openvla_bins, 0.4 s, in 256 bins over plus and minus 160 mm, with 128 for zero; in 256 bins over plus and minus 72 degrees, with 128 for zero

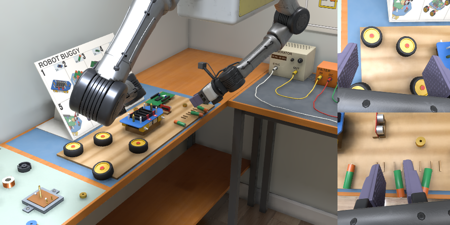R 105 -48 1789, -70 42 58, 44 -40 81, 29. L -205 -12 1464, -55 30 78, 72 -31 62, 94. Base. Camera 1672, -1 -90 -44

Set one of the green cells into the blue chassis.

128 130 129 128 128 128 77 128 128 128 128 128 128 255 128 128 128
